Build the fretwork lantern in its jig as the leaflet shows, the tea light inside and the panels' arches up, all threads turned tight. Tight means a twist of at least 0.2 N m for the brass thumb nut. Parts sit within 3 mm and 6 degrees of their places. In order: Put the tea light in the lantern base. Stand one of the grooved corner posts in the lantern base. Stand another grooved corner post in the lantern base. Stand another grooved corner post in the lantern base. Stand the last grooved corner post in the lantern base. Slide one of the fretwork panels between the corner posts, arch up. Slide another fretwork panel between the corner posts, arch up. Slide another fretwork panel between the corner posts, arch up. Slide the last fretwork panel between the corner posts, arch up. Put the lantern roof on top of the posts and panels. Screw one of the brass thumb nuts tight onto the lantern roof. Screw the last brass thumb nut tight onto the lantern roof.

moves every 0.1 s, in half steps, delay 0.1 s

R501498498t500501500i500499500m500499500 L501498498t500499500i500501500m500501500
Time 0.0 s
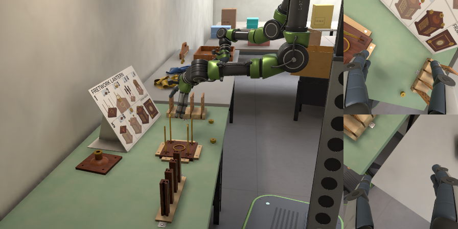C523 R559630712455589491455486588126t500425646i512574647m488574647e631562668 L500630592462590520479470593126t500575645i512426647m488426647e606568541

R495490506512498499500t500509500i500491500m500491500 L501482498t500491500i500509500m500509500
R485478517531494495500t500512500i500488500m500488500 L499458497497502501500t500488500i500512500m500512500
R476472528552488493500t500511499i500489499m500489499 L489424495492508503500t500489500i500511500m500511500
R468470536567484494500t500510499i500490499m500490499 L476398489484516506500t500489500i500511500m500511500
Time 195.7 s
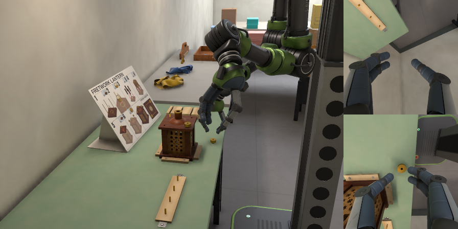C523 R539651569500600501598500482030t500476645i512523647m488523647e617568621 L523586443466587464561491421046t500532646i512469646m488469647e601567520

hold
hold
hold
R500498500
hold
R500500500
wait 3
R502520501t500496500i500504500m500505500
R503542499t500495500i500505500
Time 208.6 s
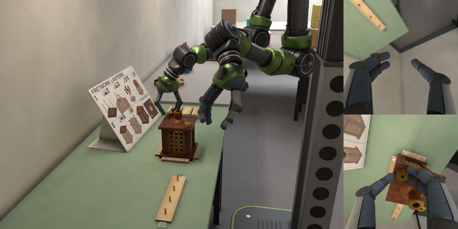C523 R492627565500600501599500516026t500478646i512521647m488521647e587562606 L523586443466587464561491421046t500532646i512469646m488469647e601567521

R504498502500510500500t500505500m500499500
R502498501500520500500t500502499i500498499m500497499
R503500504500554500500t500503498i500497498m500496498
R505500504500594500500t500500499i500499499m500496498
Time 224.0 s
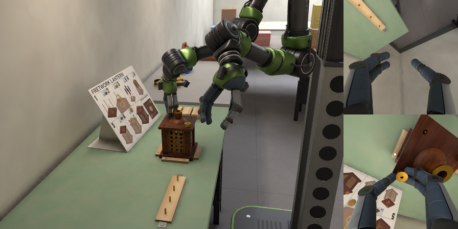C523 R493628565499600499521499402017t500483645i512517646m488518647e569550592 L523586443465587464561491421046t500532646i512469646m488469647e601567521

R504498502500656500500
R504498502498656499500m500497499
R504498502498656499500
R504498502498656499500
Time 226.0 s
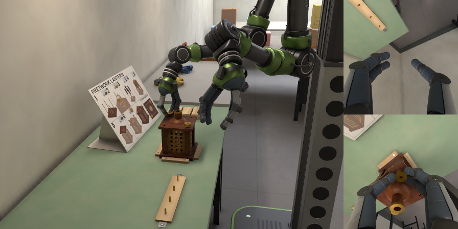C523 R493628565501600501574498567017t500481645i512516646m488516646e585562608 L523586443466587464561491421046t500532646i512469646m488469647e601567521

hold
Ri500499500m500499500
Rt500503499m500501500
R502496501499492502500t500501500i500499500m500499500
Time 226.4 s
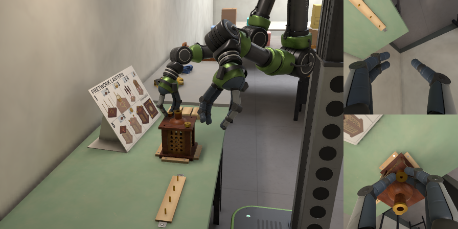C523 R493628564500600501577499563017t500482645i512517646m488517646e586562608 L523586443466587464561491421046t500532646i512469646m488469647e601567521

R504496502499480502500t500499500i500500499m500500499
R504494502500444500500t500497500i500502500m500502500
R504490502498406499500
R502492501495374497500
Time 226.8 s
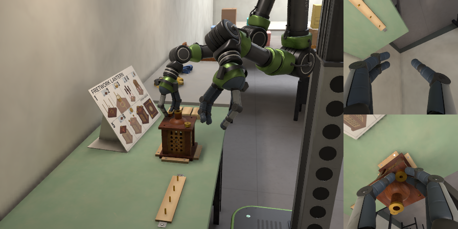C523 R493627565500600501565499576021t500480645i512518646m488518646e585562609 L523586443465587464561491421046t500532646i512469646m488469647e601567521

R500494500488356497500i500501500
R500498500483348499500
R499498502478344499500
R502496501484344501500i500501500m500501500
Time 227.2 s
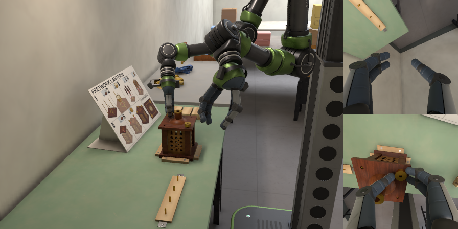C523 R493627565502600497491503600023t500479645i512519646m488519646e574557608 L523586443466587464561491421046t500532646i512469646m488469647e601567521

R504494500495346506500i500502500
R507492499502346510500m500501500
R508492502508346511500i500501500
R506492501507344508500
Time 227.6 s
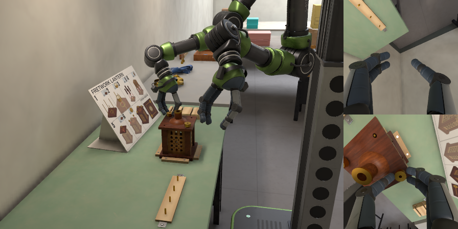C523 R493627565502600497418503557024t500479645i512520646m488520646e558546603 L523586443466587464561491421046t500532646i512469646m488469647e601567521

R505494503506344505500
R505494503504346502500
R505494504503346499500
R505496504503344499500
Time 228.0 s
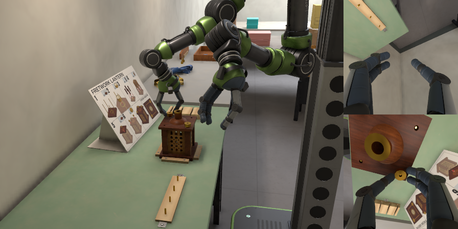C523 R493627565499600500404499473025t500479645i512520646m488520646e548533592 L523586443466587464561491421046t500532646i512469646m488469647e601567521

R503496504503344499500
R505498504503344499500
R503496504503346499500t500499500
R503496504503346499500m500501500
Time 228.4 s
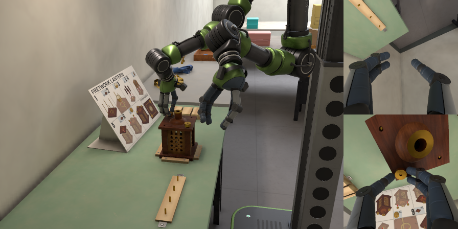C523 R493627565500600499459499409024t500479645i512520646m488520646e555538588 L523586443466587464561491421046t500532646i512469646m488469647e601567521

R503498504502346501500
R503498504502346501500
R503498504502344501500
R504498502502344501500
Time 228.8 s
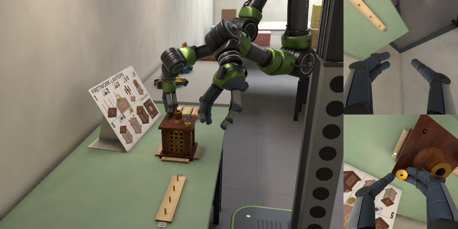C523 R493627565501600499543499410026t500478645i512520646m488521646e570552593 L523586443466587464561491421046t500532646i512469646m488469647e601567521

R502498501501344503500
R502500501499350502500
R500504500498356504500
R497504501498386504500
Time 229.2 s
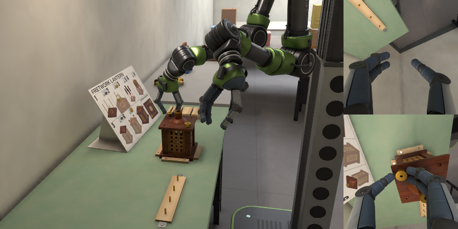C523 R493627565502600501597498475026t500478645i512520646m488521646e583560602 L523586443465587464561491421046t500532646i512469646m488469647e601567521

R497504501498428504500
hold
hold
R502498501499498502500
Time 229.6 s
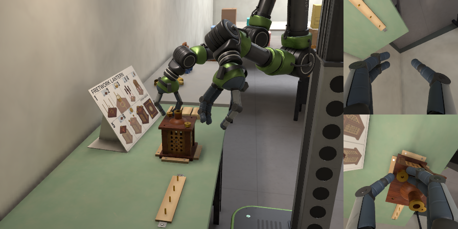C523 R492627565500600501599500516026t500478645i512520646m488521646e587562606 L523586443466587464561491421046t500532646i512469646m488469647e601567520

hold
Rt500503500i500497500m500496500
R504498502500502500500t500504500i500496500
R504500502500504500500m500500501
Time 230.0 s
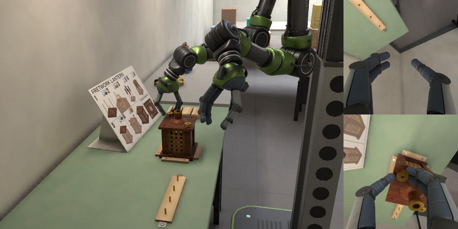C523 R492627565500600500599500516023t500479645i512519646m488521647e587562606 L523586443466587464561491421046t500532646i512469646m488469647e601567521

R504500502500510500500t500499500i500501500m500499499
R502500501500520500500t500501500i500499500m500497499
R504498502500554500500t500503499i500497499m500495498
R505498504500592500500t500504499m500495499
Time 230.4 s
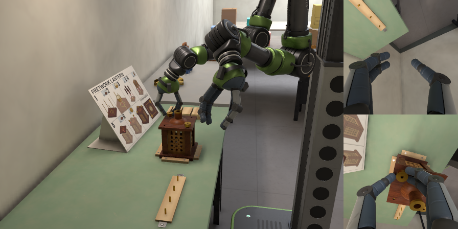C523 R493628565500600500600500509020t500481645i512518646m488519646e587562606 L523586443466587464561491421046t500532646i512469646m488469647e601567521

R505498504500626500500
R503498504501644503500i500499500m500499500
R503498504501652503500
R503498504501654503500
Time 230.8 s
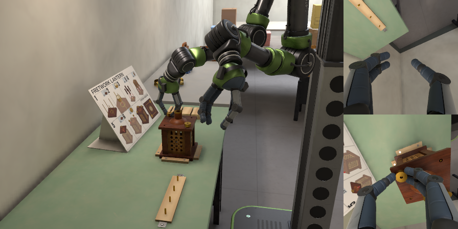C523 R493628565501600500583499444018t500482645i512516646m488517646e582559601 L523586443466587464561491421046t500532646i512469646m488469647e601567521

R503498504501656503500m500498500
R501498503502656501500t500503499i500498499m500496499
R501496503502656501500t500504499
R504496502500656500500
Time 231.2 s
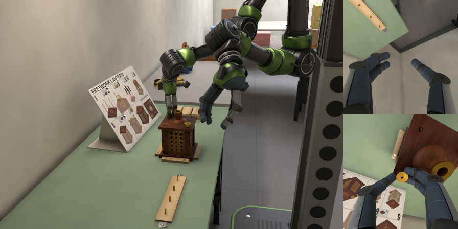C523 R494628565499600499499499400017t500483644i512516646m488518646e565547590 L523586443465587464561491421046t500532646i512469646m488469647e601567521

R504496502500656500500t500503499
R504496502498656499500i500498500
R504496502498656499500
R504496502498656499500
